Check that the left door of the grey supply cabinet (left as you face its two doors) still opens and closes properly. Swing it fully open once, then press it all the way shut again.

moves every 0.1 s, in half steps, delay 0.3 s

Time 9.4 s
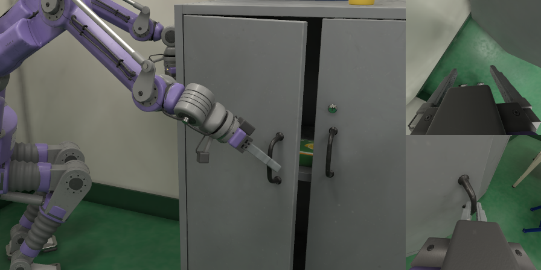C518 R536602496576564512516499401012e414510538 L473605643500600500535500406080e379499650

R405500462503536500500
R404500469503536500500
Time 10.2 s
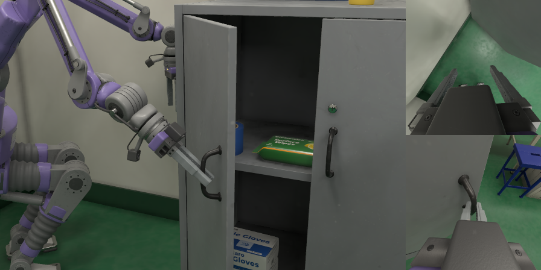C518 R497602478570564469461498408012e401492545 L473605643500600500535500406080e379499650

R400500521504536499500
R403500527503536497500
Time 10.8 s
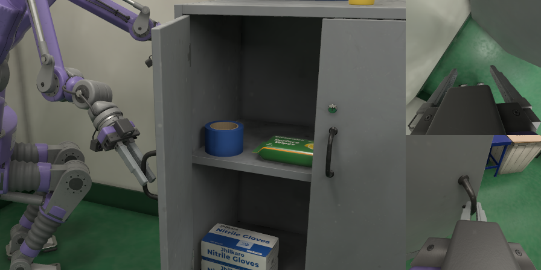C518 R464602481552564443427498432012e392484555 L473605643500600500535500406080e379499650

R425500555503532497500
R438500551503528497500
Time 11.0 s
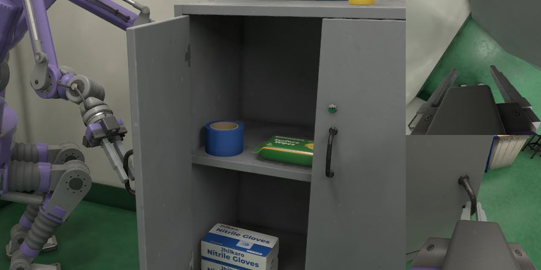C518 R451602486541564435416498446012e389483559 L473605643500600500535500406080e379499650

R454500545502522496500
R467500538502518496500
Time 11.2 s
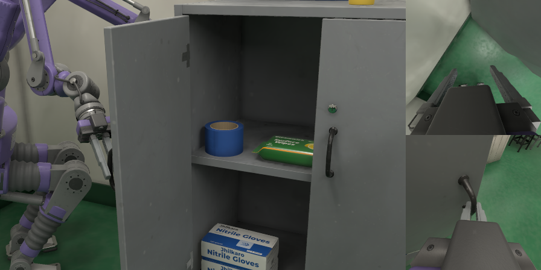C518 R444602490534564431411498454012e387481562 L473605643500600500535500406080e379499650

R477500532502512496500
R485500525502508496500
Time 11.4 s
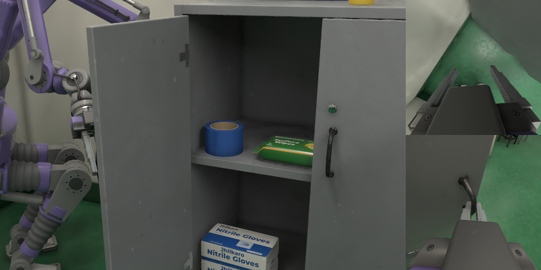C518 R437602494527564428407498464012e385480564 L473605643500600500535500406080e379499650

R491500519502506496500
R494500517502504496500
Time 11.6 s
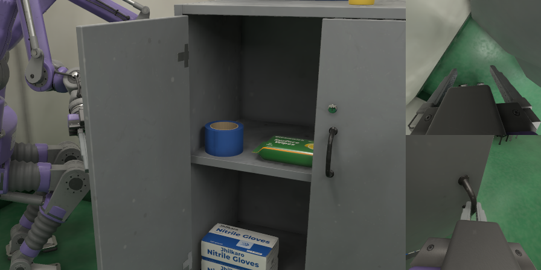C518 R434602497522564427405498470012e384480565 L473605643500600500535500406080e379499649

R498500513502502496500
hold
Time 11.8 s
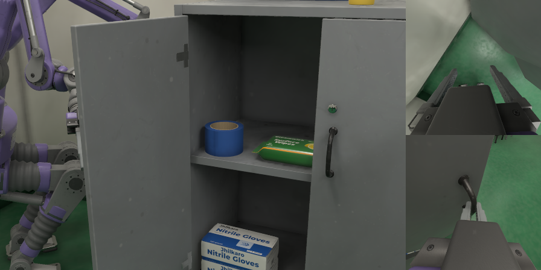C518 R431602499519564426404498473012e384480566 L473605643500600500535500406080e379499650

hold
R510500502502494496500
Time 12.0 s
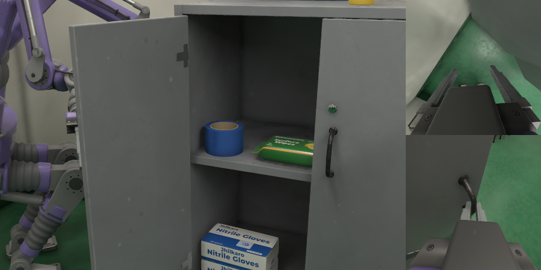C518 R431602499519564426404498474012e384480566 L473605643500600500535500406080e379499650

R526500487502488496500
R550502468502478496500
R568502456502470496500
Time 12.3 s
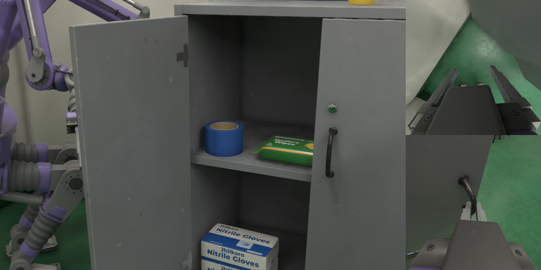C518 R432602499520564426404498473012e384480566 L473605643500600500535500406080e379499650

R584502453502466496500
R594502452503462494500
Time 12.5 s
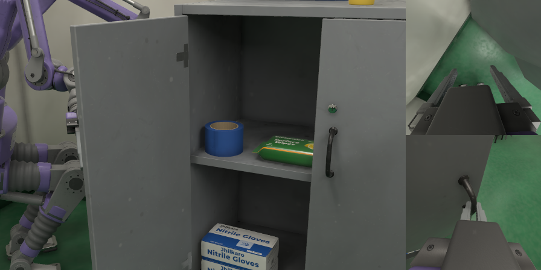C518 R434602497523564427405498468012e385480564 L473605643500600500535500406080e379499650

R604502456504460496500
R606502462504462496500
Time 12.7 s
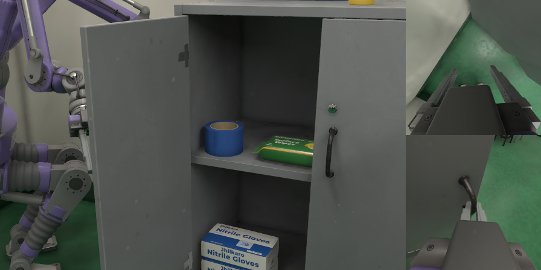C518 R441602491532564430410498457012e387481561 L473605643500600500535500406080e379499650

R609502471504462496500
R609502479504462496500
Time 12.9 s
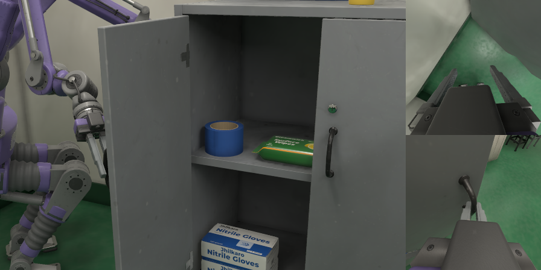C518 R451602486541564436417498444012e390483557 L473605643500600500535500406080e379499650

R611502488506462497500
R612502495506462497500
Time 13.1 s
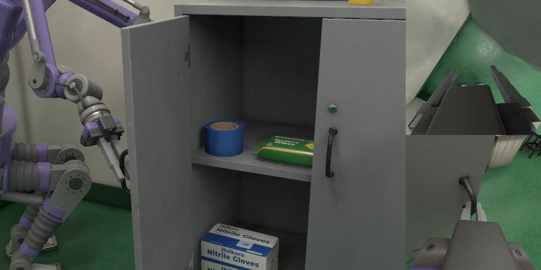C518 R462602481550564442426498433012e393485554 L473605643500600500535500406080e379499650

R612502504506462497500
R610502511504462499500
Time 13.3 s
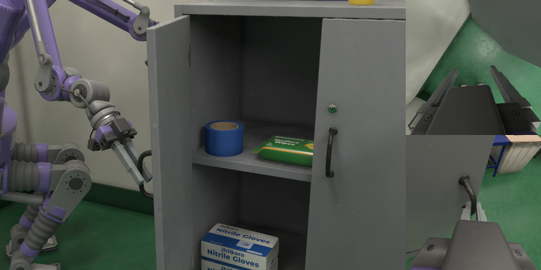C518 R476602478560564452439498420012e396487550 L473605643500600500535500406080e379499650

R610502519506462500500
R608502526506462500500
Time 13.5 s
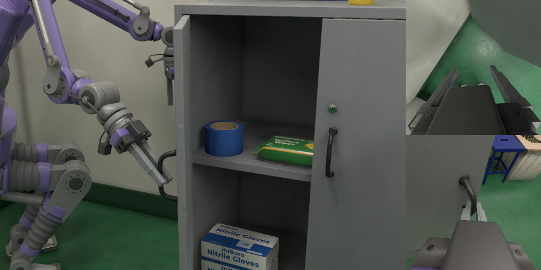C518 R487602478567564461452498413012e399490547 L473605643500600500535500406080e379499650

R606502533506462500500
R604502540506462500500
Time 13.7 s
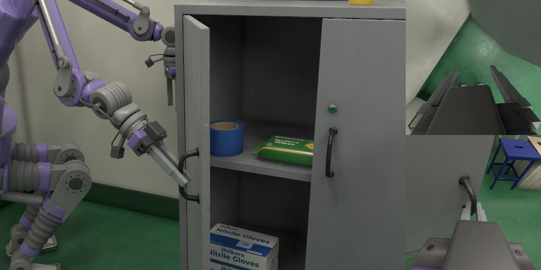C518 R496602478570564469461497408012e402494544 L473605643500600500535500406080e379499650

R601502548506462500500
R597502555506462500500
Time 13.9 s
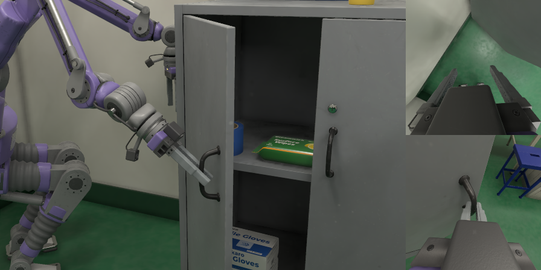C518 R507602480574564479475497403012e405498542 L473605643500600500535500406080e379499650

R592502562507460502500
R589502568506460503500
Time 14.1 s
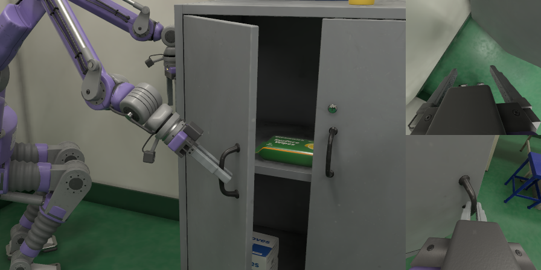C518 R520602485577564493493497400012e409502540 L473605643500600500535500406080e379499650

R584502575506462503500
R576502577506462503500
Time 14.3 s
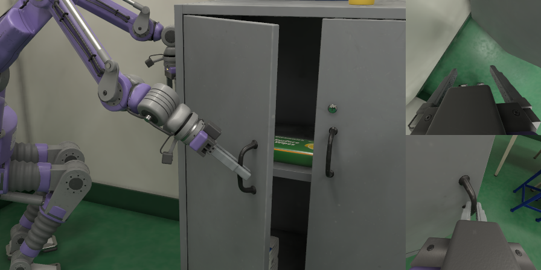C518 R528602490577564501504497400012e413507538 L473605643500600500535500406080e379499649

R566502575506466503500
R553502570506470503500
